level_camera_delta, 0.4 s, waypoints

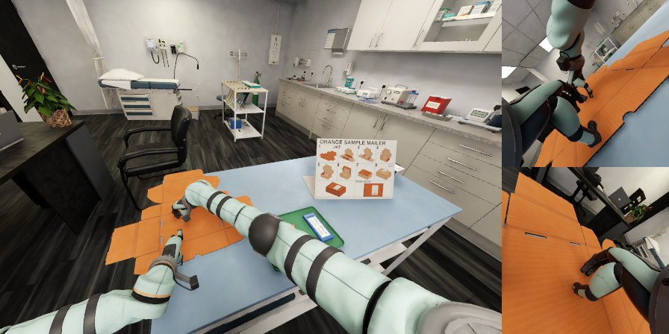R -246 574 449, -1 100 1, -91 -1 41, 24, tips 14 25 103, 17 61 104, 4 63 104. L -196 542 305, -3 89 45, 21 45 -87, 25, tips 13 -13 91, 13 -66 92, 5 -36 63. Base. Head -23 26. Camera 587, 3 56 83, 100 -6 0

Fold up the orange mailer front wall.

R503511500499500499517t499487502i500507501m500504501 L505520487488500498499t500500500i500500500m500500500 B500500500 E501500
